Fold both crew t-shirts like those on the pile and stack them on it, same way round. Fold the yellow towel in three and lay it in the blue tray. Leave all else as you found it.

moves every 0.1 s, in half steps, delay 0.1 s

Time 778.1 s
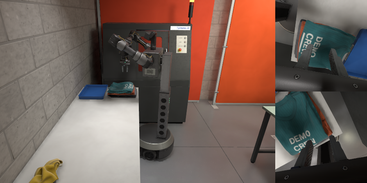C523 R461653823500600500536500593038e484565877 L466653754499600500400499494038e447560699

R524496508500544500500 L526502499497502496500e601384552
R522496508500542498500 L518498499500498498500e653354579
R520496507500538500500 L508492499e668368595
R518498507500536500500 L502490498502496502500e646412593
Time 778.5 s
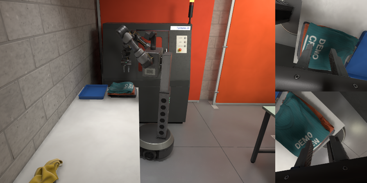C523 R465652824500600500561500580038e486564879 L469653754500600499400500494038e464540708

R513498504500532500500 Le592454568
R508500500500526498500 L499498496500498500500
R502500500500516500500
R500500498500508500500 L498500498500498498500
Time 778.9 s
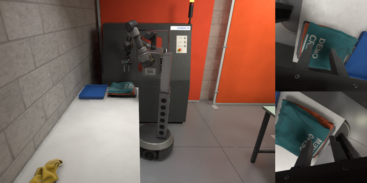C523 R468652825500600500575500566038e487564881 L470652754500600499400500492038e485528722

hold
R502500500
hold
hold
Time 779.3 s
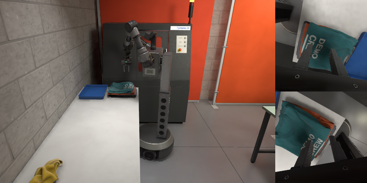C523 R468652825500600500577500564038e487564881 L470652753501600499400500492038e485528722

hold
hold
R500500500
R500500500
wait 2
